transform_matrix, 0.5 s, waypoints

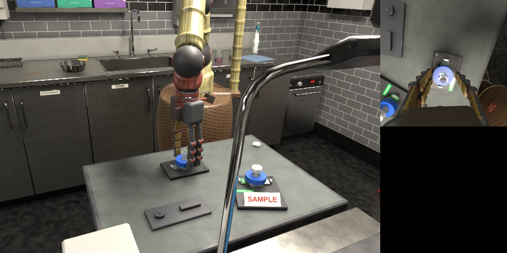R 612 -67 48, 0 -1 -100, -81 -59 0, 65. Base. Camera 1378 -98 486, -91 5 -41, 4 100 3
matrix: 0.591 -0.807 0.004 0.612 -0.807 -0.591 -0.008 -0.067 0.009 0.001 -1.000 0.048; gripper: 0.065
base: 0.000 0.000 0.000

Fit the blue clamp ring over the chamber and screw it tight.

matrix: 0.590 -0.807 0.004 0.612 -0.807 -0.590 -0.008 -0.067 0.009 0.001 -1.000 0.048; gripper: 0.047
